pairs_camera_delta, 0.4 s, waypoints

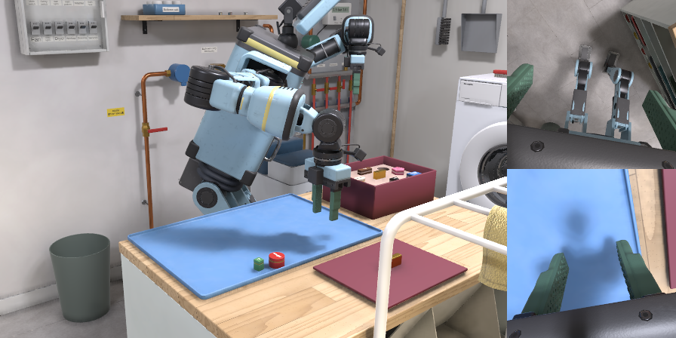R 170 100 1249, 0 96 29, 55 24 -80, 49. L 367 -290 1897, 0 96 28, -15 28 -95, 110. Base. Camera 535, 0 -96 -29

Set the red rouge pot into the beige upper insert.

R: position x=-105 y=+58 z=-100 rotation rx=-0.2 ry=+1.0 rz=+0.2 | L: position x=+0 y=+0 z=+0
